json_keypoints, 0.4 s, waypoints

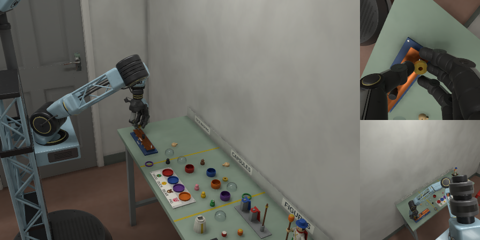R 569 186 72, -1 1 -100, 85 53 0, 22, tips 0 -22 175, 30 7 176, 0 23 179, -30 6 176. Base. Camera 14 -1658 1138, 36 80 -47, 92 -40 2
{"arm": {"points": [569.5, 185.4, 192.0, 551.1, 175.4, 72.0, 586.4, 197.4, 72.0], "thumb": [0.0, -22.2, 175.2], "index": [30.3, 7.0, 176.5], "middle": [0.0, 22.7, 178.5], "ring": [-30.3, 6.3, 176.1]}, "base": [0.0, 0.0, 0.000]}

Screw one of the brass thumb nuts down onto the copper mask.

{"arm": {"points": [569.0, 184.3, 183.7, 557.2, 178.2, 63.7, 579.7, 192.3, 63.7], "thumb": [0.0, -17.4, 174.0], "index": [30.3, 7.2, 176.1], "middle": [0.0, 14.0, 175.8], "ring": [-30.3, 6.3, 176.2]}, "base": [-0.1, 0.0, 0.000]}
